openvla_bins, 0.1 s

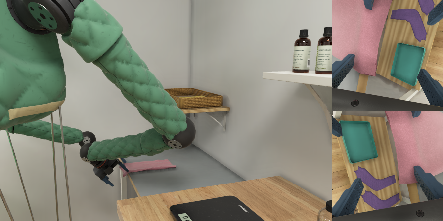R -229 320 1429, 52 64 56, 72 -69 12, 88. L -260 301 1519, 67 73 11, -72 68 -12, 109. Base. Camera 1360, 0 -98 -18

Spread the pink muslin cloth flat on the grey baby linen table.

130 126 128 128 128 127 168 133 125 129 128 128 128 170 128 128 128
